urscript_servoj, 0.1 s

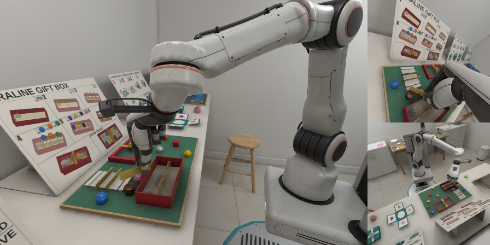R joints -49 13 97 -67 86 75, 531 316 87, 4 -4 -100, 80 -60 5, 0, tips 21 59 176, 24 75 178, 9 64 89, -14 61 79, -31 59 72. Torso joints 323. Base. Camera 280 673 358, 34 -88 -33, -93 -37 3
servoj([-0.8468, 0.2312, 1.6972, -1.1734, 1.4940, 1.3103])
rq_move(255)
set_thumb([0.021, 0.059, 0.176])
set_index([0.024, 0.075, 0.178])
set_middle([0.009, 0.064, 0.089])
set_ring([-0.014, 0.061, 0.079])
set_little([-0.031, 0.059, 0.072])
set_torso([0.323])
set_base([0.000, 0.000, 0.0000])

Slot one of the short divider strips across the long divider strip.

servoj([-0.8817, 0.2855, 1.6338, -1.2278, 1.6832, 1.3787])
set_thumb([0.025, 0.093, 0.159])
set_index([0.030, 0.041, 0.160])
set_base([0.000, 0.000, 0.0001])
